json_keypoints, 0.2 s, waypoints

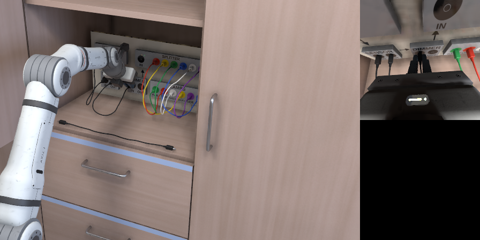R 811 76 80, 74 0 -67, -1 -100 0, 11. Base. Camera -530 -619 655, 85 31 -43, 36 -93 5
{"arm": {"points": [722.5, 76.8, 160.3, 811.6, 91.7, 79.8, 811.4, 61.0, 79.8]}, "base": [0.0, 0.0, 0.000]}

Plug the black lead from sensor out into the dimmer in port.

{"arm": {"points": [721.2, 77.0, 160.8, 810.4, 86.2, 80.4, 810.3, 66.2, 80.4]}, "base": [-0.2, 0.0, 0.000]}
